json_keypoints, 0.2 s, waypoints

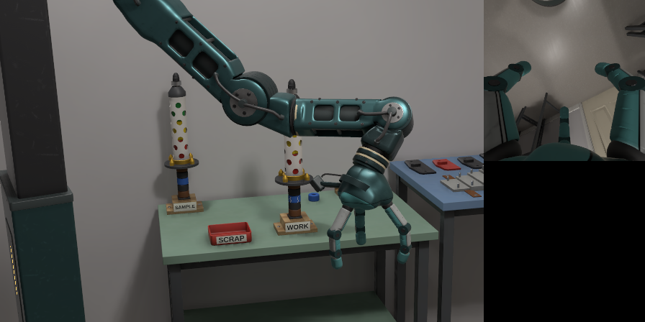R 411 -333 209, 4 -1 -100, 99 14 4, 112, tips 0 -67 153, 55 32 153, -55 32 153. Base. Camera -251 -1392 721, 36 90 -26, 92 -38 -4
{"arm": {"points": [406.5, -331.7, 329.0, 345.4, -342.3, 206.7, 476.4, -323.1, 211.4], "thumb": [0.0, -67.4, 152.9], "index": [54.7, 31.6, 152.9], "middle": [-54.7, 31.6, 152.9]}, "base": [0.0, 0.0, 0.000]}

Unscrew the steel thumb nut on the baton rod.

{"arm": {"points": [447.2, -311.3, 347.5, 399.3, -327.7, 224.2, 510.4, -296.4, 231.2], "thumb": [0.0, -59.9, 152.9], "index": [45.7, 26.6, 152.9], "middle": [-45.7, 26.6, 152.9]}}
